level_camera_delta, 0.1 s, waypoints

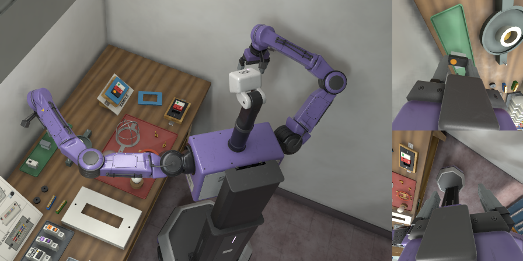R 393 1306 1220, 0 100 0, 96 0 29, 94. L -442 1543 1014, 0 100 0, 64 1 -77, 43. Base. Camera 1632, 10 82 56, 99 -12 0

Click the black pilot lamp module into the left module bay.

R501500500 L520430510499502499490
